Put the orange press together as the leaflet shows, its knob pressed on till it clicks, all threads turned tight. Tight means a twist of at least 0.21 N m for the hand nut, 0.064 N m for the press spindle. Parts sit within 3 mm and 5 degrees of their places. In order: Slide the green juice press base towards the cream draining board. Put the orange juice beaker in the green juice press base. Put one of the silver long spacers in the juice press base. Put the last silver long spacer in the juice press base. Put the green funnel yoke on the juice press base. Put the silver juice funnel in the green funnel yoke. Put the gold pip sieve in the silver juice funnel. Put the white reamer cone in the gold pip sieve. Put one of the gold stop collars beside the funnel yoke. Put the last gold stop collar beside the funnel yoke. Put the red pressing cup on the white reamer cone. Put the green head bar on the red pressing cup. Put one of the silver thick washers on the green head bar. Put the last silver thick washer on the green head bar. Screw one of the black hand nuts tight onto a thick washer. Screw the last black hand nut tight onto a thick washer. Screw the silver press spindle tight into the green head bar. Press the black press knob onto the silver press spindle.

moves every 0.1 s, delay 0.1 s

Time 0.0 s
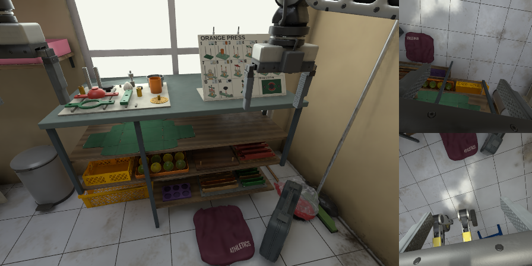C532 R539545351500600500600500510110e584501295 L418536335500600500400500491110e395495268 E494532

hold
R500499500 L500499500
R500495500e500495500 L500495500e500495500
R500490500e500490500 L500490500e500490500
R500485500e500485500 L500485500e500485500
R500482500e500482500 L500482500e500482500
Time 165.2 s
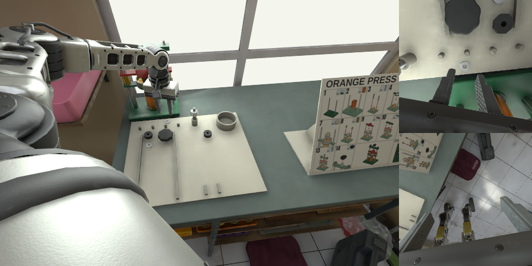C548 R614538284500600500575500434110e604496214 L465622387499600500402499521034e422541336 E541548

hold
L501509500
L501518500
L501523500
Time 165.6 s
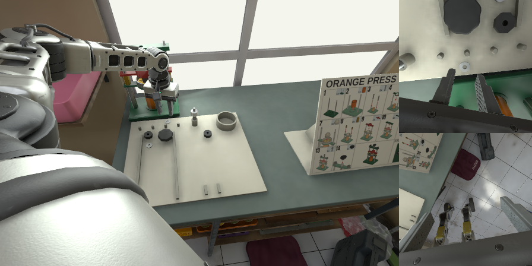C548 R614538284500600500575500434110e604496214 L465625387500600500402500521034e422542336 E541548

L501522501
L500518500
L500513500
L500507500
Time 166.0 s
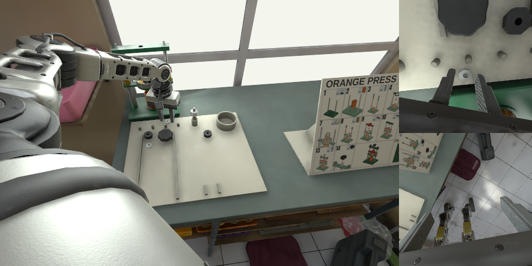C548 R614538284500600500575500434110e604496214 L465634387500600500402500521034e426546337 E541548

hold
L500500500
L500500500500500499466
hold
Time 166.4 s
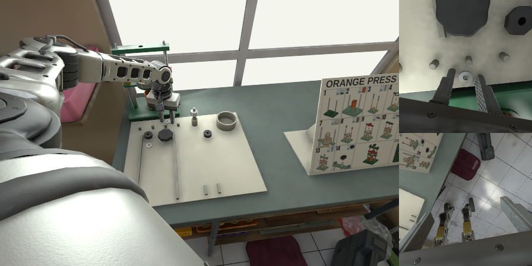C548 R614538284500600500575500434110e604496214 L465635387500600500402500521031e426546337 E541548

L500500500500500500500
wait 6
L500501500
hold
hold
L500494500
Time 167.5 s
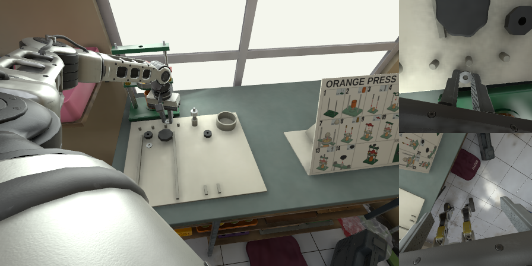C548 R614538284500600500575500434110e604496214 L465635388500600500402500521020e426546337 E541548

L500486500
L500477501
L500470500
L499460500
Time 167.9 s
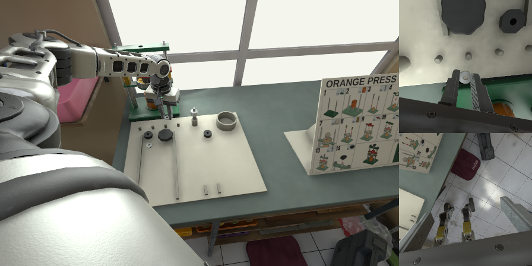C548 R614538284500600500575500434110e604496214 L465627388500600500402500521020e424544336 E541548

L499452500
L500448500
L501447501
L501447505500497500500
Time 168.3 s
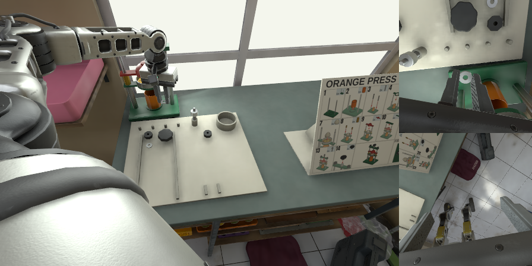C548 R614538284500600500575500434110e604496214 L465606388500600500402500521020e418538334 E541548

Re500501500 L500447509500494500500e503487503
L501448515499492500500
L502450519499490500500
L502451521500490501500
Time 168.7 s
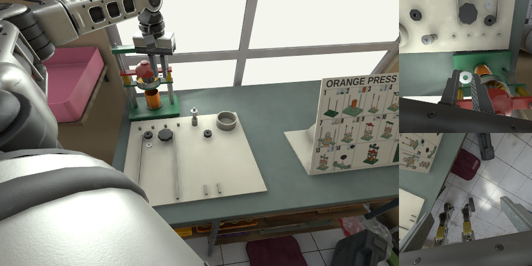C548 R614538284500600500575500434110e604496214 L466583393501600500401501512020e420533335 E541548

L501452523501490501500
L499460528500489500500
L498469533500489500500
L498480532500490500500
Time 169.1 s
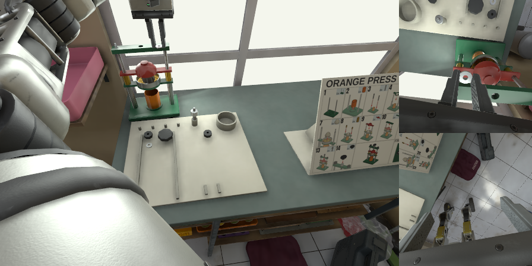C548 R614538284500600500575500434110e604496214 L466562406501600499400501493020e436526342 E541548

L498491527501491501500
L498498518501494501500
hold
hold
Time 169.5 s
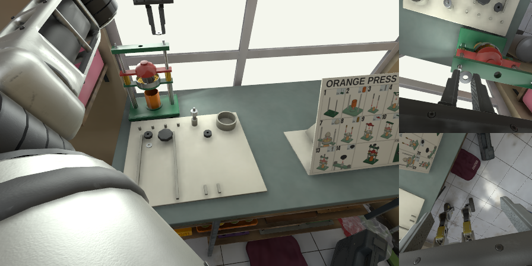C548 R614538284500600500575500434110e604496214 L465560413501600499401500484020e449521345 E541548

hold
hold
L500500500
L501501500
L507505500
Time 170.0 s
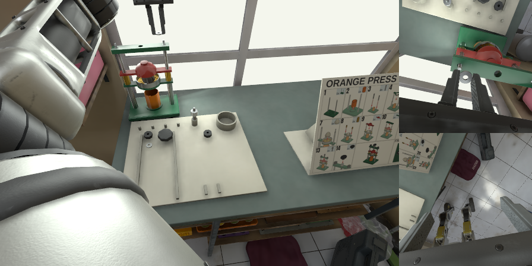C548 R614538284500600500575500434110e604496214 L465560413500600500401500484020e450521345 E541548

L511508499
L507509499
L501510500
L500510500
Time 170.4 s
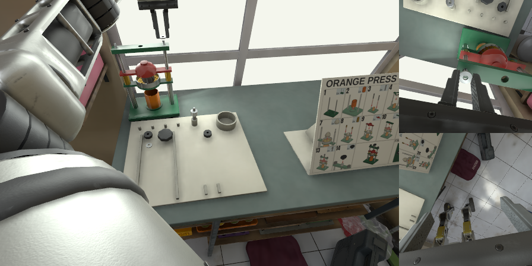C548 R614538284500600500575500434110e604496214 L468563413500600500401500484020e450523345 E541548

L500509500
L500509500
L499508500
L500505500
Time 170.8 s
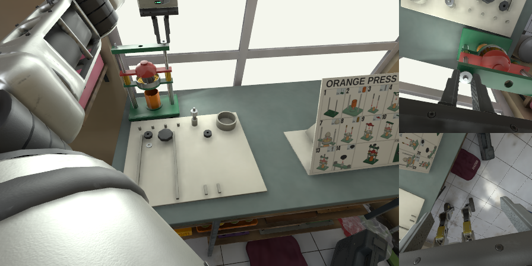C548 R614538284500600500575500434110e604496214 L468567413500600500401500484020e448525345 E541548

hold
hold
hold
L500500500500500500513
hold
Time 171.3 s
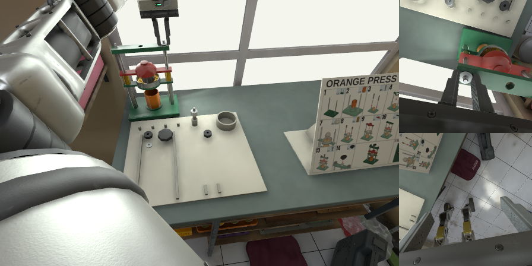C548 R614538284500600500575500434110e604496214 L468568413500600500401500484020e448526345 E541548

hold
hold
L500499497
L502497488
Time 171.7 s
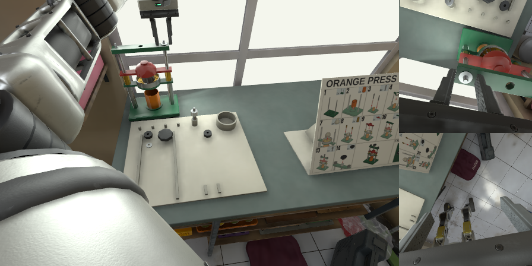C548 R614538284500600500575500434110e604496214 L468568413500600500401500484033e447526345 E541548

L502498478500499500500e466502494
L498506471499495499500e459507490
L494517468498492499500e459511487
L491527467497489499500
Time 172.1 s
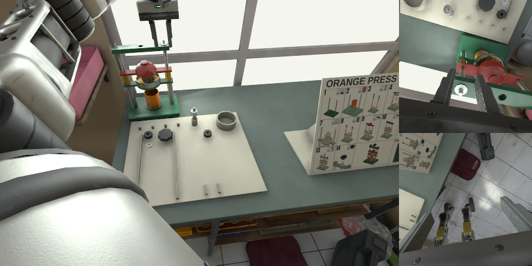C548 R614538284500600500575500434110e604496214 L468568405500600500402500481033e435528342 E541548

L488534466497487498500
L487536466497486498500
L488535466496487498497
L488535466496488498500
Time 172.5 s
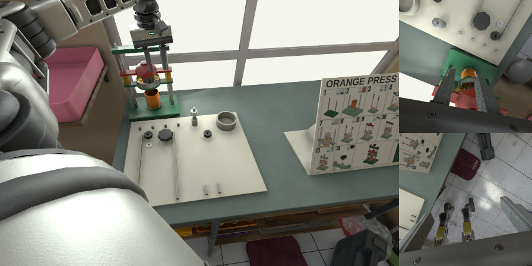C548 R614538284500600500575500434110e604496214 L463582390503600497407501464033e418533335 E541548

L488536466497488498500
L489536467497488498500
L489537468497488499500
L490538469498488499500
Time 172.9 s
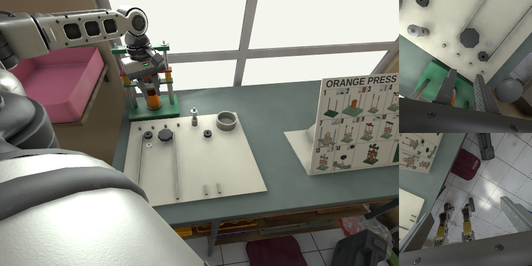C548 R614538284500600500575500434110e604496214 L458598375506600493415501447030e407533326 E541548

L490538471498489498500
L491536473497489498500
L493533476497490499500
L495526483498493499500
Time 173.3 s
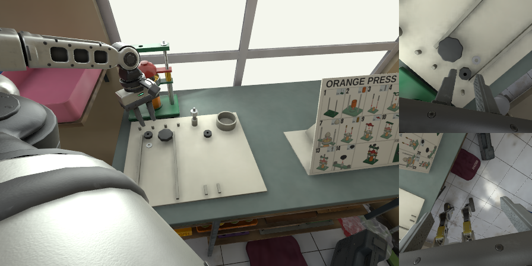C548 R614538284500600500575500434110e604496214 L454616361510599490427501432030e401531320 E541548

L496517489499495499500
L498508495
hold
hold
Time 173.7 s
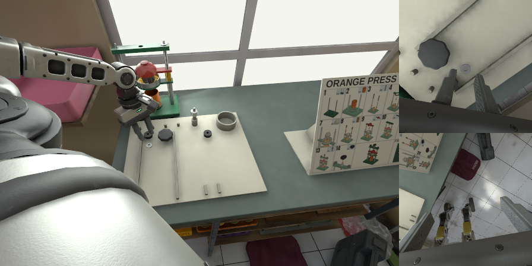C548 R614538284500600500575500434110e604496214 L452622357512599489432500427030e401531320 E541548

L501509499
L502518497
L502522497
L502522497
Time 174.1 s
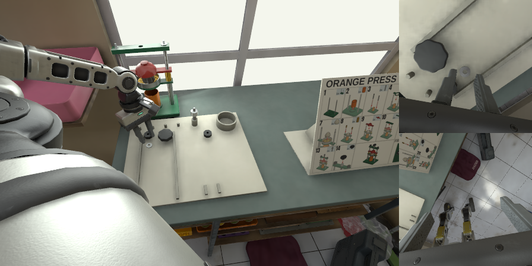C548 R614538284500600500575500434110e604496214 L453626356512599489431500427030e402532321 E541548

L502518498
L501513499
L501507499
hold
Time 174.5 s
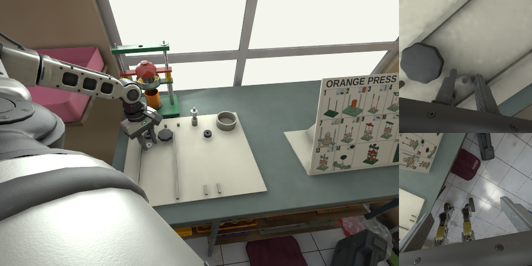C548 R614538284500600500575500434110e604496214 L454634355512599489431500427030e405535324 E541548

hold
L500500500500500500470
hold
hold
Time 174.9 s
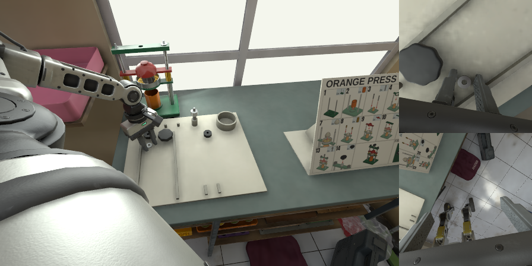C548 R614538284500600500575500434110e604496214 L454635355511599489431500427020e405535324 E541548

hold
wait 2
L500490502500499500500
L500478505500497500500
L499466512500491500500
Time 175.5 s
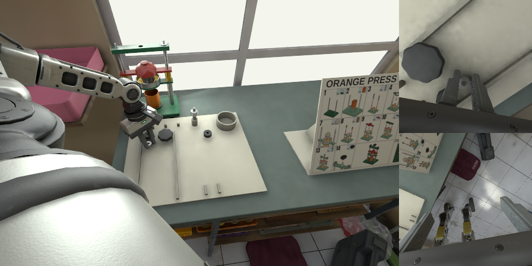C548 R614538284500600500575500434110e604496214 L454630356512599490433500426019e403534323 E541548

L499460519500486500500
L498457523500484500500
L497456525500482500500
L497455526500481500500
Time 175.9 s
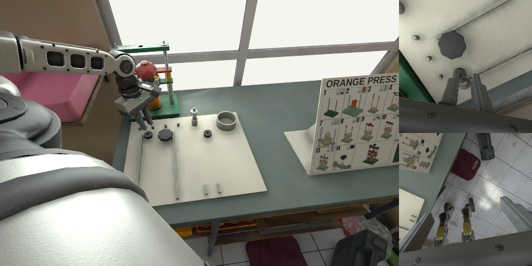C548 R614538284500600500575500434110e604496214 L453614364514599492449500414019e401531320 E541548

L496454526500482500500
L495454526500482500500
L494454526500482500500
L493454526500482500500
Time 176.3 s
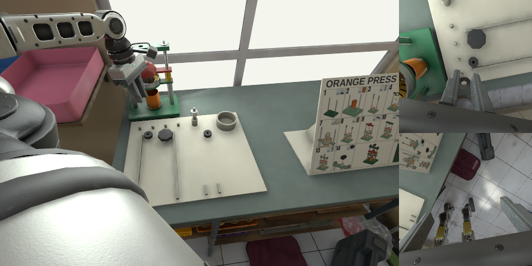C548 R614538284500600500575500434110e604496214 L451594376515599497475500403019e400529319 E541548

L492454526500482500500
L490456527500482500500
L486459528500481500500
L482464528500481500500
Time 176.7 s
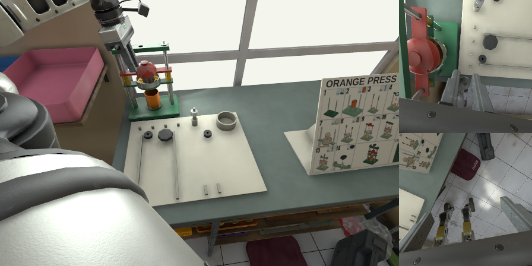C548 R614538284500600500575500434110e604496214 L447574387516599501503500400019e404530323 E541548

L478469528500482501500
Re500501500 L474477528500483501500e518495515
L471485528500484501500
L473491523501487501500
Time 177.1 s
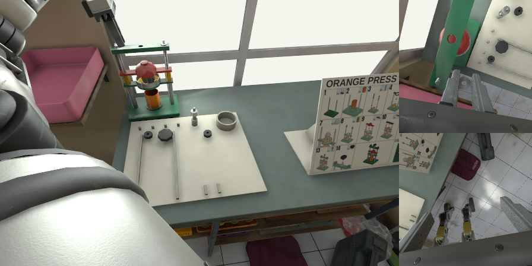C548 R614538284500600500575500434110e604496214 L437561400516599504530499405019e411530330 E541548

L480497516501491501500
L489500509501495500500
hold
hold
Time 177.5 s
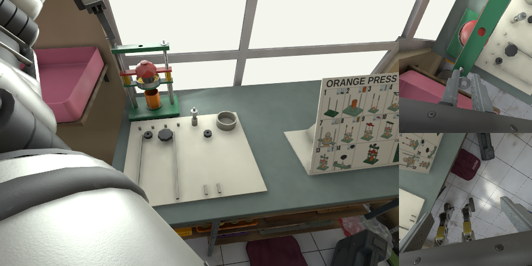C548 R614538284500600500575500434110e604496214 L429560405515599506541500409019e417528334 E541548

L500500500
L500501501
L504504505
L509507509
L507509507
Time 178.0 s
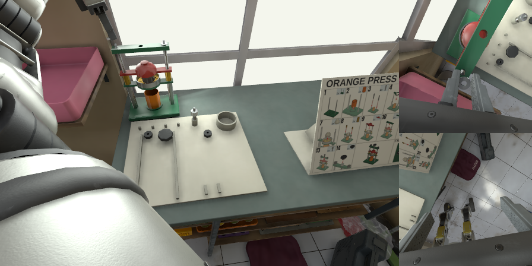C548 R614538284500600500575500434110e604496214 L431561407515599507541500409019e418528334 E541548

L502510503
L499509500
L500509500
L501509500
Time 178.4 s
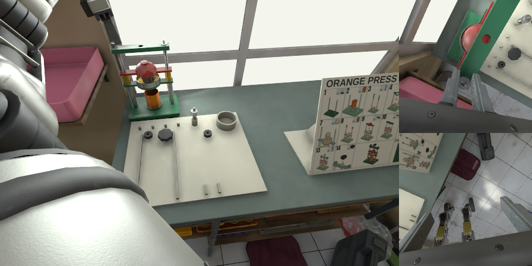C548 R614538284500600500575500434110e604496214 L432565408515599507541500409019e419529335 E541548

L500508500
L499505500
hold
hold
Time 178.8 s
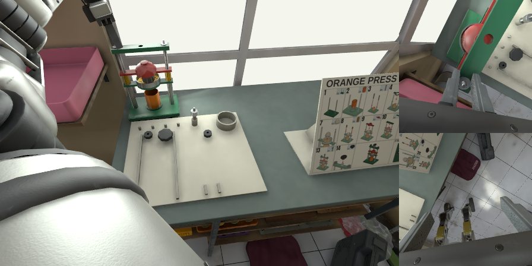C548 R614538284500600500575500434110e604496214 L432568408515599507541500409019e418530335 E541548

hold
L500500500500500500514
hold
hold
hold
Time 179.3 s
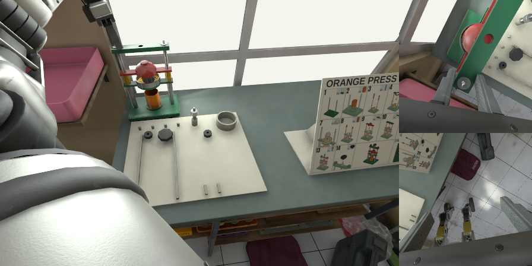C548 R614538284500600500575500434110e604496214 L432568408515599507541500409033e418530335 E541548

L501496499
L503488498
L507485491
L514488480
L518497470500502501505
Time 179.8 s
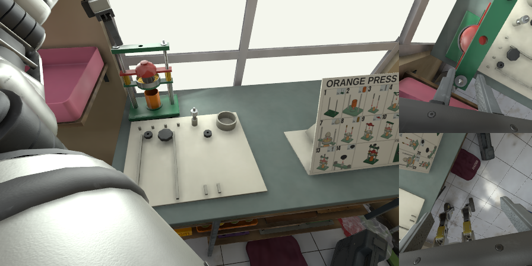C548 R614538284500600500575500434110e604496214 L434563405515599507541500409033e414530332 E541548

L520508463499506502500
L520522462498510504503
L517534464498513505500
L514542468498515505503
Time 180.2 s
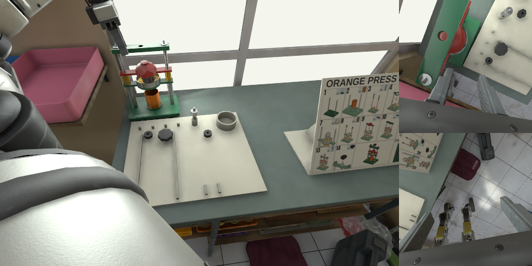C548 R614538284500600500575500434110e604496214 L442567392511599505533501406041e406530326 E541548

L511546471498514504500
L509548475499512504500
L507550478499510503500
L507551480499508503500
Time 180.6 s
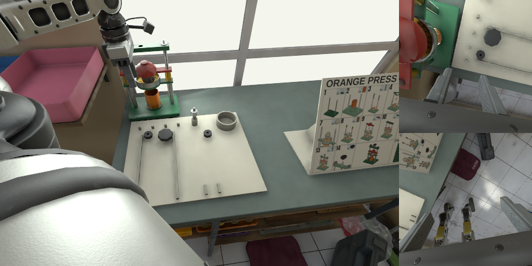C548 R614538284500600500575500434110e604496214 L447586379504600502513501401044e401530320 E541548

L506551482499506502500
L505549484500505501500
L504547486500504501500
L503539489500503501500
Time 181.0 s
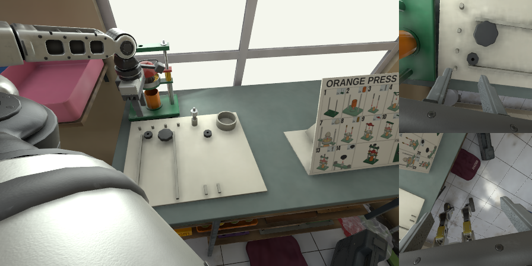C548 R614538284500600500575500434110e604496214 L449609371501600500503500400044e402531321 E541548

L502527492
L501515495500501500500
L500506498
hold
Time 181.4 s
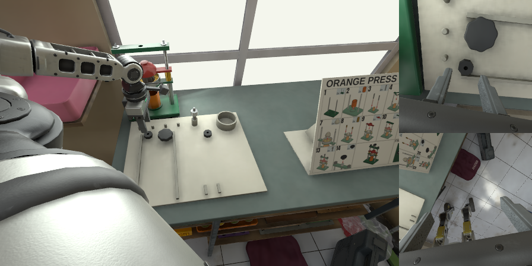C548 R614538284500600500575500434110e604496214 L450621367500600500500500400044e404533323 E541548

hold
hold
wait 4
L499509501500499500500
L499518500500498500500
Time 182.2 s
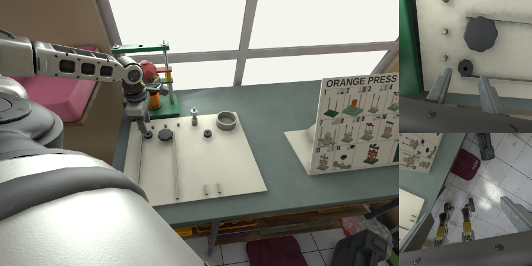C548 R614538284500600500575500434110e604496214 L450622367500600500500500400044e404533323 E541548

L500523500
L500523500
L500518500
L500513500
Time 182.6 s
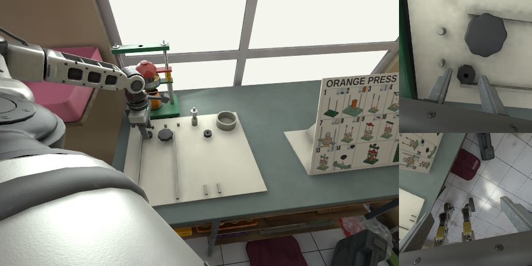C548 R614538284500600500575500434110e604496214 L450631367500600500501500400044e406536325 E541548

L500507500
hold
hold
L500500500500500500460
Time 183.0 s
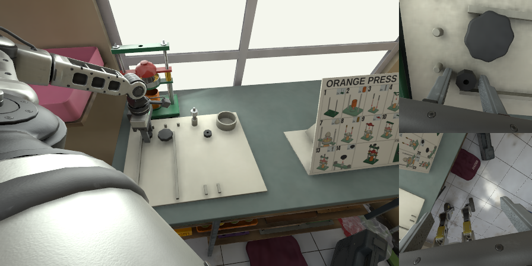C548 R614538284500600500575500434110e604496214 L450634367500600500501500400044e407537326 E541548

L500500500500500500460
L500500500500500500471
hold
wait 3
L500493500
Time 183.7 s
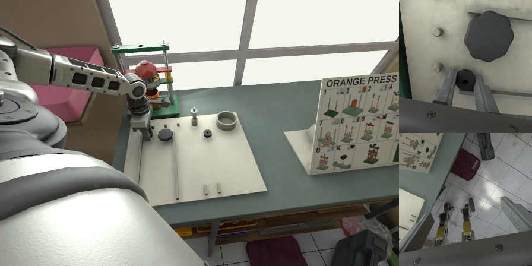C548 R614538284500600500575500434110e604496214 L450634367500600500501500400029e407537326 E541548

L500485500
L500473500
L500463500
L500458500
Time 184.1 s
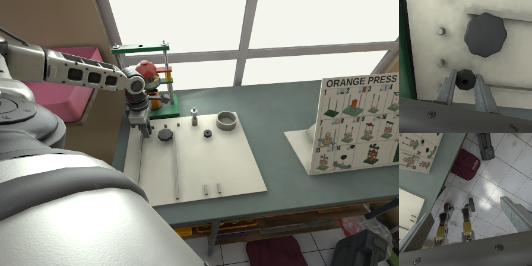C548 R614538284500600500575500434110e604496214 L450628367500600500501500400029e405535324 E541548

L501459500
L504465502500499500500
L507471506500498500500
L514470513499495500500
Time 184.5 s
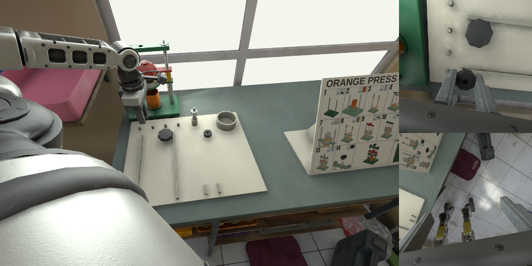C548 R614538284500600500575500434110e604496214 L450610368500600501502501400029e401530320 E541548

L521465518499493500500
L526461521500493500500
L527460522500493501500
L526460523500492501500
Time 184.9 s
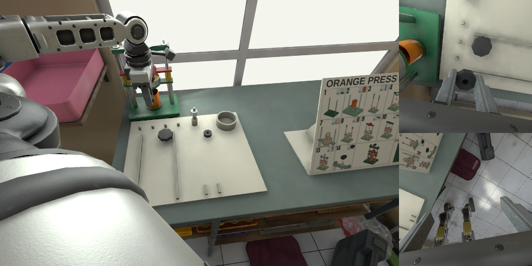C548 R614538284500600500575500434110e604496214 L459595375501600500511500401029e406533325 E541548

L526460524501491500500
L523460525501490500500e531497522
L518461526500490500500e532494519
L507467525500489500500
